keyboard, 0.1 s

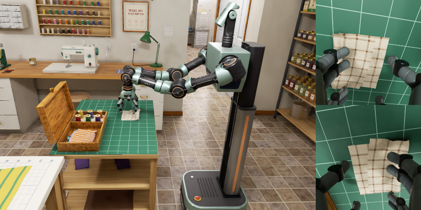R -175 669 1536, -1 100 -3, 100 1 -2, 60, tips 0 -39 145, 12 38 147, -12 38 147. L -170 669 1439, -2 100 3, -99 -2 -15, 60, tips 0 39 145, 12 -38 146, -12 -38 147. Base. Camera 1582, 1 40 92, 100 -3 0

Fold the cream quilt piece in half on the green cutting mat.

R> a1 f1 w1 z10 L> a2 f1 z10
